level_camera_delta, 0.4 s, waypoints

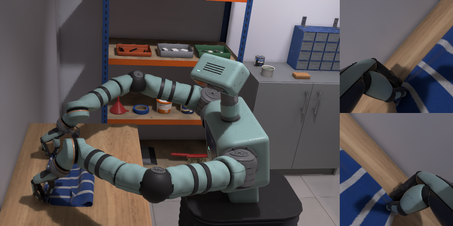R -365 837 1264, 0 100 0, -99 -1 -13, 0, tips 13 28 105, 18 40 105, 4 39 106. L -325 837 1030, 0 100 0, 99 0 13, 0, tips 13 -30 105, 18 -41 105, 3 -38 105. Base. Camera 850, 4 45 89, 100 -8 0

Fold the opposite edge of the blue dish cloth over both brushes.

R505483500500500504500t504534483i497481489m500489493 L505482500499500504501t504468483i498520489m502510494 B500500500
